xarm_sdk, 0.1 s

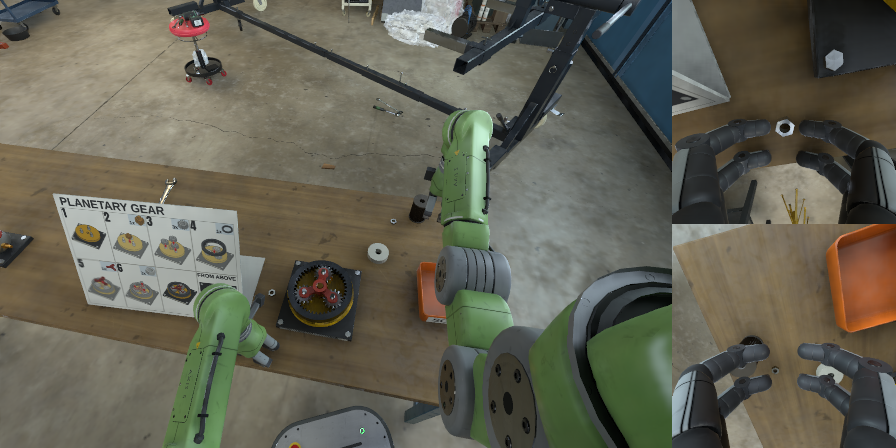R 549 -395 131, 0 0 -100, -82 57 0, 27, tips 19 -21 131, 18 21 131, -18 22 131, -18 -21 130. L 341 130 -3, 0 0 -100, -58 -81 0, 27, tips 19 22 130, 18 -21 130, -18 -21 130, -18 21 130. Base. Head -13 53. Camera 104 -18 753, 59 -14 -80, -23 -97 0
right.set_servo_cartesian([548.9, -395.2, 130.9, 179.9, 0.0, -124.7])
right.set_gripper_position(180)
right.move_thumb(18.5, -21.2, 130.6)
right.move_index(18.4, 21.5, 130.6)
right.move_middle(-18.4, 21.5, 130.7)
right.move_ring(-18.4, -21.3, 130.5)
left.set_servo_cartesian([341.1, 129.6, -3.0, 179.9, 0.0, -35.5])
left.set_gripper_position(181)
left.move_thumb(18.8, 21.6, 130.2)
left.move_index(18.4, -21.2, 130.1)
left.move_middle(-18.4, -21.0, 130.2)
left.move_ring(-18.4, 21.1, 130.1)
base.move(0.0, 0.0, 0.0)
head.move(-13.2, 52.7)

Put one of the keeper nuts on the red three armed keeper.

right.set_servo_cartesian([549.2, -395.3, 130.7, 179.9, 0.0, -124.7])
right.set_gripper_position(181)
right.move_thumb(18.5, -21.3, 130.6)
right.move_index(18.4, 21.7, 130.7)
right.move_middle(-18.4, 21.7, 130.7)
right.move_ring(-18.4, -21.6, 130.2)
left.set_servo_cartesian([340.7, 129.5, -4.7, 179.8, 0.0, -35.4])
left.set_gripper_position(143)
left.move_thumb(18.8, 15.6, 131.2)
left.move_index(18.4, -16.2, 131.1)
left.move_middle(-18.4, -16.0, 131.1)
left.move_ring(-18.4, 16.1, 131.1)
base.move(0.1, 0.0, 0.0)
